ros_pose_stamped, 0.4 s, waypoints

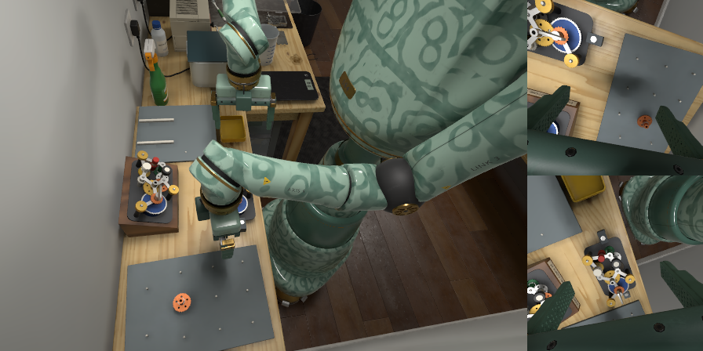R 325 -69 212, -4 6 -100, -98 20 5, 110. L 413 161 163, 0 0 -100, 0 100 0, 110. Base. Camera 449 394 731, -22 -50 -84, -97 23 12
right_pose: {position: {x: 0.3252, y: -0.0694, z: 0.2120}, orientation: {x: -0.632, y: 0.774, z: 0.038, w: 0.003}}
right_gripper: {position: 0.1100}
left_pose: {position: {x: 0.4130, y: 0.1606, z: 0.1634}, orientation: {x: 0.000, y: -1.000, z: 0.000, w: 0.001}}
left_gripper: {position: 0.1100}
base: {forward: 0.0000, left: 0.0000, turn_left: 0.000}

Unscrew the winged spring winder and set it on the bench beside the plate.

right_pose: {position: {x: 0.3236, y: -0.0587, z: 0.2140}, orientation: {x: -0.686, y: 0.727, z: -0.002, w: 0.007}}
left_pose: {position: {x: 0.4128, y: 0.1606, z: 0.1637}, orientation: {x: 0.000, y: -1.000, z: 0.000, w: 0.000}}
base: {forward: 0.0004, left: 0.0000, turn_left: 0.000}
